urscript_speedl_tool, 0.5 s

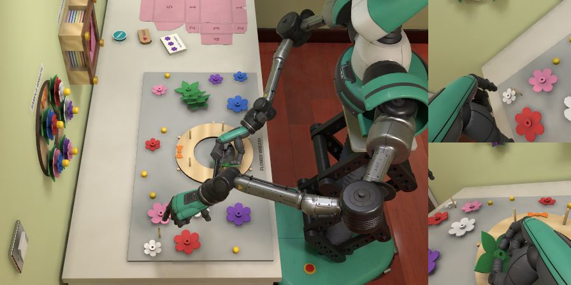R 72 1453 1109, -10 69 -72, -99 -8 5, 7, tips 17 30 106, 18 60 107, 7 43 70, -10 40 63, -21 40 57. L -44 1346 846, 0 100 -1, 100 0 2, 72, tips 15 12 123, 15 -105 124, 6 -44 75, -10 -40 66, -21 -39 60. Base. Camera 1491, 2 77 64, 100 -2 0

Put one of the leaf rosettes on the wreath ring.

speedl(in_tool([0.047, 0.005, -0.055, 0.00, -0.01, 0.00]), a=5) # right
rq_move(238) # right
set_thumb([0.000, 0.000, 0.000]) # right
set_index([0.000, 0.000, 0.000]) # right
set_middle([0.000, 0.000, 0.000]) # right
set_ring([0.000, 0.000, 0.000]) # right
set_little([0.000, 0.000, 0.000]) # right
speedl(in_tool([0.000, 0.000, 0.000, 0.00, 0.00, 0.00]), a=5) # left
rq_move(65) # left
set_thumb([0.000, 0.000, 0.000]) # left
set_index([0.000, 0.000, 0.000]) # left
set_middle([0.000, 0.000, 0.000]) # left
set_ring([0.000, 0.000, 0.000]) # left
set_little([0.000, 0.000, 0.000]) # left
set_base([0.000, 0.000, 0.000])
